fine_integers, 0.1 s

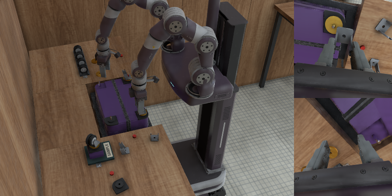R 427 -257 67, 0 1 -100, 49 87 1, 63. L 334 123 112, 0 -1 -100, -1 100 -1, 37. Base. Camera 643 1355 1273, -20 -72 -66, -96 28 -1
42688,-25687,6724,-7915,-30351,-197,6250,33356,12278,11152,-189,31372,-127,3722,0,0,0

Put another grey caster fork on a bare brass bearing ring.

44350,-30543,6024,-7954,-30424,-48,6250,33367,12279,11156,-183,31375,-110,16,2,1,1
